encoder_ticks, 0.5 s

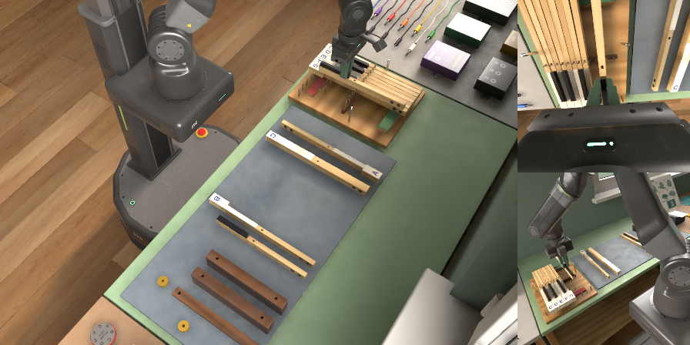R joints -40 36 92 -2 51 41, 465 252 139, 3 -1 -100, 1 -100 1, 10. Torso joints 405. Base. Camera 918 -766 1258, -33 45 -83, 81 59 -1
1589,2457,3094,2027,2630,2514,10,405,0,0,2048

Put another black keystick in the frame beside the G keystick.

1555,2501,3077,2026,2599,2550,0,405,0,0,2048
